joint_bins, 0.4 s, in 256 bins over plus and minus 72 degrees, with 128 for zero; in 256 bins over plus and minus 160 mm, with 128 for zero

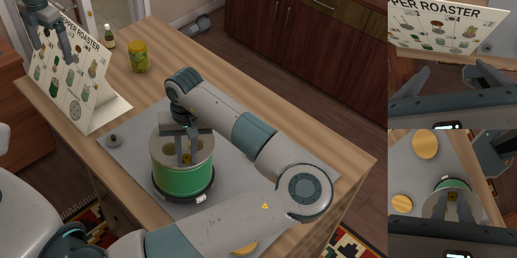R joints 109 44 -86 123 -69 97 -136, 470 -191 216, 0 0 -100, -59 80 0, 25. L joints -28 136 37 101 128 -83 34, 542 359 298, 0 0 -100, 0 -100 0, 128. Torso joints 653. Base. Camera -57 -558 1056, 56 36 -75, 54 -84 -1

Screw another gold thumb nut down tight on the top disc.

129 128 126 128 128 127 143 41 128 128 128 128 128 128 128 255 128 128 128 128
